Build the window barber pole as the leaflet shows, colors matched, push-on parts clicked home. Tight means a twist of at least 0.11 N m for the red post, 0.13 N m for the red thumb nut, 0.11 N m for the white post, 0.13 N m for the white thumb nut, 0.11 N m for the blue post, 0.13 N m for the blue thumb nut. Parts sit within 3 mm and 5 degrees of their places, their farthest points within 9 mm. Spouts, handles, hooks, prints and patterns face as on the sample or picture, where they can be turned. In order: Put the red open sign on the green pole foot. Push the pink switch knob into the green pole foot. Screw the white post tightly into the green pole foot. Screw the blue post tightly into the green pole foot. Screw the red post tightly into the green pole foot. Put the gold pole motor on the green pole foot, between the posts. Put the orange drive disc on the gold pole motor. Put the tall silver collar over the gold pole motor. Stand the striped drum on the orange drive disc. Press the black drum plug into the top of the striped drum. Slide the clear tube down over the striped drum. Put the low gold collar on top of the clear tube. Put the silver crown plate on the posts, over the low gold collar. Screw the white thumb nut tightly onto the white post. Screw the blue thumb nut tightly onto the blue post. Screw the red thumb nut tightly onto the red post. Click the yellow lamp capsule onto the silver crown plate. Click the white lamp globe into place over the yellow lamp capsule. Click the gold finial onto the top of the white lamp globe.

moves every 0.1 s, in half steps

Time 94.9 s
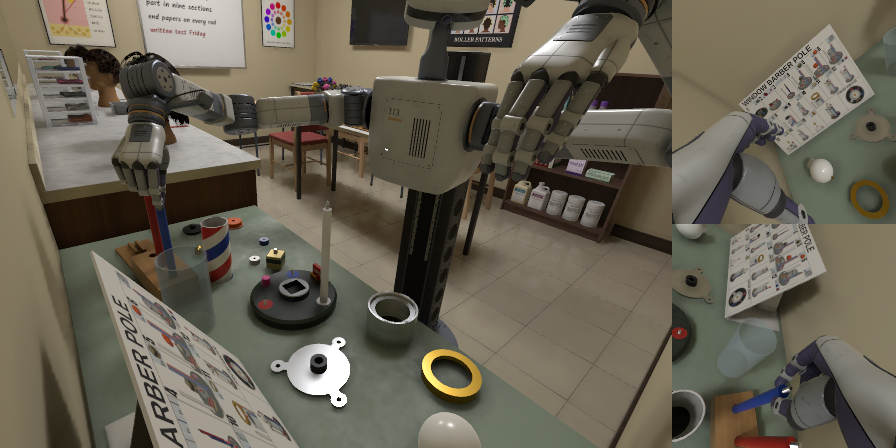C526 R422562397500600500517500401001t514535624i519559625m507544564r490541557l479541552e435538496 L553521341500600500579500561096t515512623i521394624m504394625r487393622l472396602e638519373

R510474498
R520470497
R528466493e500478494
R538466491t508525489m500501499r500501499l500501499
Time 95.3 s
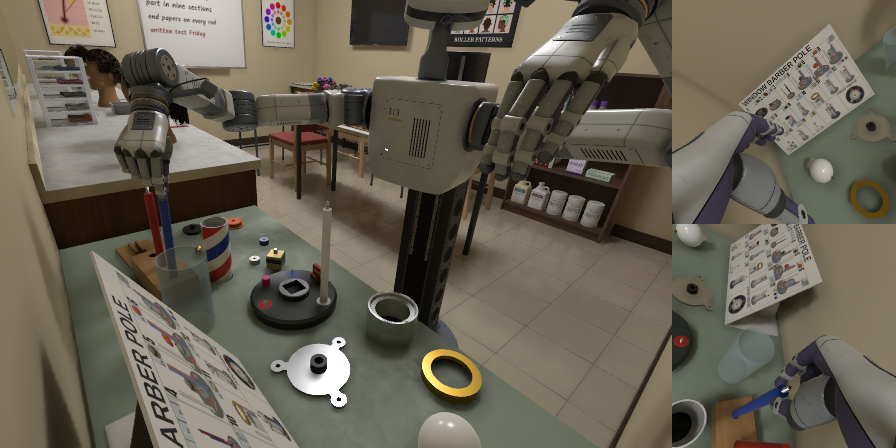C526 R425557396500600500517500401001t514535624i519559625m507544563r490542556l478541551e435535495 L553521341500600500579500561096t515512623i521394624m504394625r487393622l472396602e638519373

R552472489
R568476490
R580482492
R588486498
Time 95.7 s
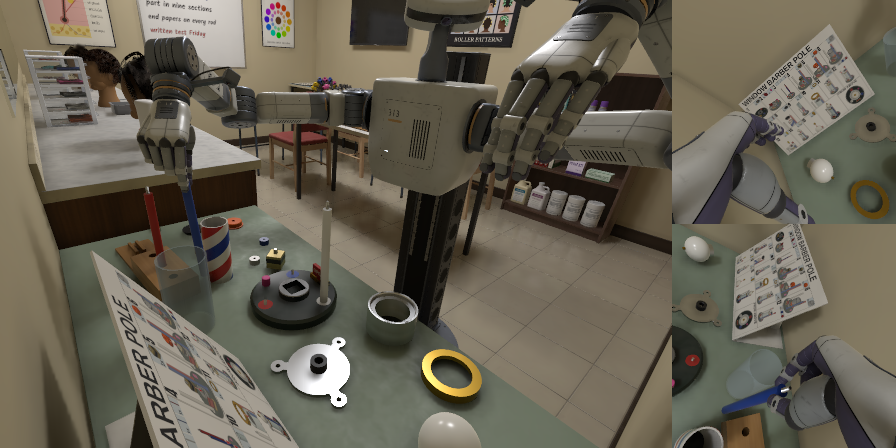C526 R438552395500600500517500401002t518535624i518559625m507545562r490543555l478542551e435534494 L553521341500600500579500561096t515512623i521394624m504394625r487393622l472396602e638519373

R596492507
R602496517
R601500527e496498514
R595504537e496496516
